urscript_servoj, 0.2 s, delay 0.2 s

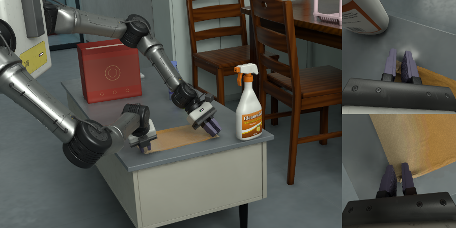R joints 45 10 -86 92 -128 54 -32, 376 146 26, 0 56 -83, 93 31 21, 14. L joints 72 44 -118 81 6 -13 -121, 616 269 27, 65 -33 -69, -68 -65 -33, 13. Torso joints 61. Base. Camera 703 -1496 714, -13 94 -33, 99 11 -7
servoj([0.7880, 0.1738, -1.5019, 1.6084, -2.2420, 0.9415, -0.5668]) # right
rq_move(218) # right
servoj([1.2534, 0.7621, -2.0556, 1.4184, 0.1012, -0.2303, -2.1057]) # left
rq_move(218) # left
set_torso([0.061])
set_base([0.000, 0.000, 0.0000])

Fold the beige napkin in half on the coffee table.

servoj([0.8267, 0.1848, -1.4786, 1.6890, -2.2281, 1.0075, -0.5181]) # right
rq_move(148) # right
servoj([1.3580, 0.8383, -2.1136, 1.5755, 0.1745, -0.2861, -2.1552]) # left
rq_move(147) # left
set_torso([0.059])
